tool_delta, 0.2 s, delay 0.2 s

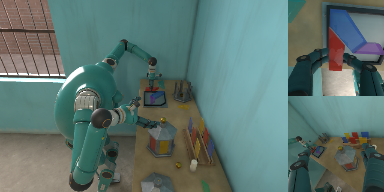R 20 470 628, 68 34 65, 51 41 -76, 126, tips 0 -75 146, 12 74 147, -12 74 147. L 76 739 1331, 0 100 -1, 0 -1 -100, 33, tips 0 26 145, 12 -24 146, -12 -24 146. Base. Camera 1627, 1 53 85, 100 -2 0

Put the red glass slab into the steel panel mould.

R500500500 L501497505501500501485t500481494i500515495m500515495 B500500500
